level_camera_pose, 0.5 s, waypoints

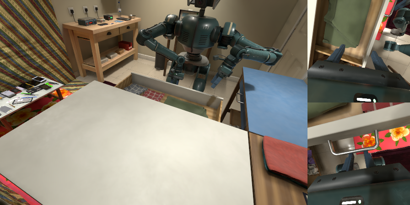R 198 601 962, -11 96 -27, -92 0 39, 30. L 393 432 759, -35 93 -5, 33 17 93, 80. Base. Camera 1275, 4 62 78, 100 -7 0
R549650491489596473408500539030 L598608440465593495533517593080 B500500500

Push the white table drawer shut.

R544651478486593467408500538030 L598608440465594496533517593080
